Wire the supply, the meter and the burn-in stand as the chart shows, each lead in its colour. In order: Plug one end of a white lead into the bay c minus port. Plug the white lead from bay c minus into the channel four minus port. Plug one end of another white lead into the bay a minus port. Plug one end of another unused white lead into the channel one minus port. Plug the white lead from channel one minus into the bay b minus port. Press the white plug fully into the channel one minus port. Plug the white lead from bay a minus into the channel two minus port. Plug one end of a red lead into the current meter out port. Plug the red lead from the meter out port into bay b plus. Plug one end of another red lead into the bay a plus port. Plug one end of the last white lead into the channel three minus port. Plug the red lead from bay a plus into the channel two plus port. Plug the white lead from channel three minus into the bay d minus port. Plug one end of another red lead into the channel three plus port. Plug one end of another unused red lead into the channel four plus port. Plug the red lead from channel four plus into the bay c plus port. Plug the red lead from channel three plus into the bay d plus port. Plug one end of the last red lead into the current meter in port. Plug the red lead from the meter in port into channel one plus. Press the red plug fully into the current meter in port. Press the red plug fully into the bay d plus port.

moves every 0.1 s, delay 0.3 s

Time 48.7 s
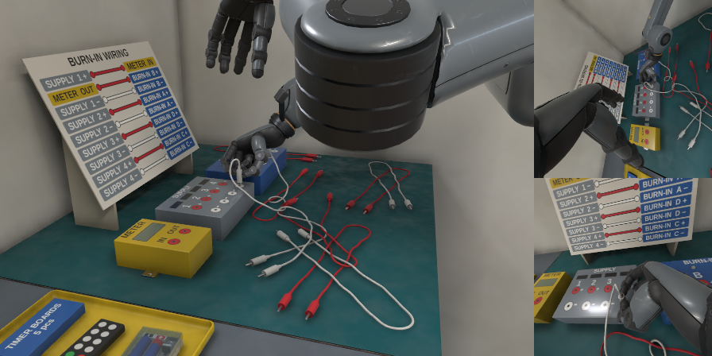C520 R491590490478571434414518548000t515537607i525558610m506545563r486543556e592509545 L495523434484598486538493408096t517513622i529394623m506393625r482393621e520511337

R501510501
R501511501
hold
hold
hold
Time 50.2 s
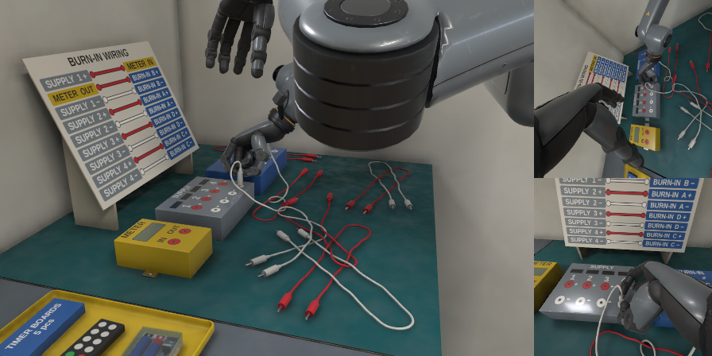C520 R491589490482588456415508551002t515534607i525560610m506545563r486543556e591510544 L495523434484598486538493408096t517513622i529394623m506393625r482393621e520511337

R500492499515500495500m500498507r500499505
R500495498515500495500m500500506r500499505
R500498498516500494500t501499500m500500504r500499505
R499499499515500495500m500501503r500499504
R499499499514500495500m500500502
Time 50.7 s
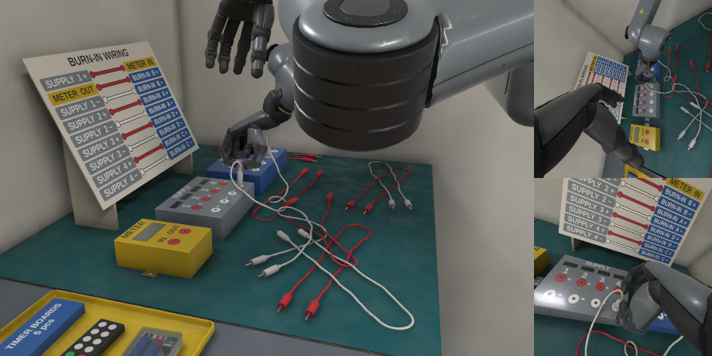C520 R491585491490598482415501553002t516533607i525561609m506543571r487541562e583508542 L495523434484598486538493408096t517513622i529394623m506393625r482393621e520511337

R500499499509500497500r500500501
hold
R500501500501500500500
hold
R500500500
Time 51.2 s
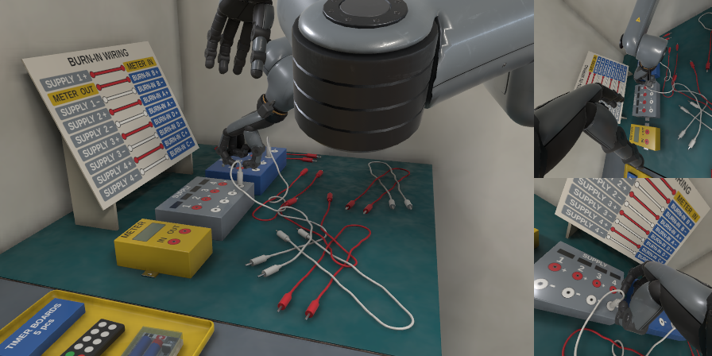C520 R491585491496600502415496552003t517532607i525561609m506544575r487540566e576507538 L495523434484598486538493408096t517513622i529394623m506393625r482393621e520511337

hold
Rt500502501i500497500
R501500498t501502500i500498499
R501500496t501510496i499491495m500500498r500500498
Rt500503500i500497500m500501500r500500501
Rt501506498i500494498m500500499r500500499
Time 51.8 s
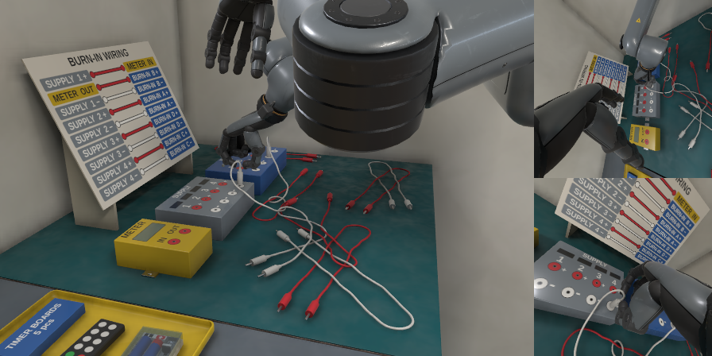C520 R491585491496600502415495552001t517534608i525559609m506544575r487540566e576507538 L495523434484598486538493408096t517513622i529394623m506393625r482393621e520511337

R500501500t502511494i499490494m500500497r500500497
R500504500t502513493i499488493r500500497
R500507500t501508496i499492496m500500497r500500497
R500508501t501505499i500495499m500500497r500500497
R501509502t501501501i500498501m500500497
